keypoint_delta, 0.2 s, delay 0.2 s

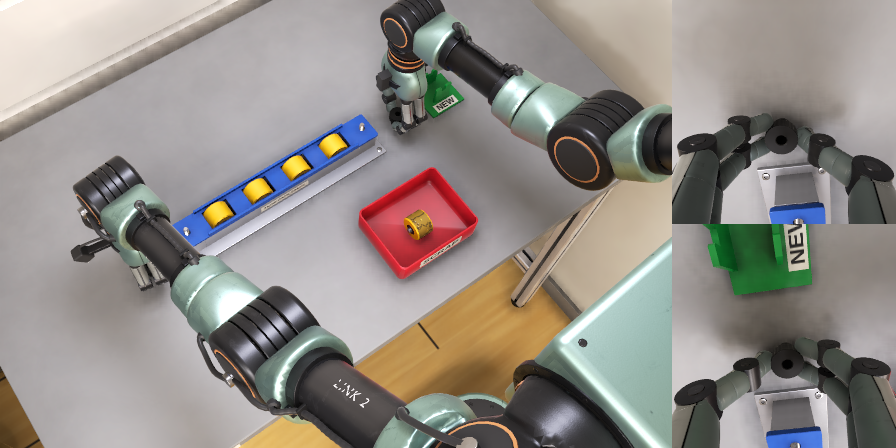R 134 1100 728, 0 100 0, 51 0 -86, 17, tips 0 -17 145, 12 17 146, -12 18 146. L -252 1100 450, 0 100 0, -42 0 91, 18, tips 0 18 145, 12 -17 147, -12 -18 147. Base. Camera 1127, 3 90 43, 100 -3 0

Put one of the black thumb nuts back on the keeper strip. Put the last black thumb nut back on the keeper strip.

R500472500508500486492500513t500535478i500469484m500470485 L501472500506500484492500514t500469482i500526488m500526488 B500500500
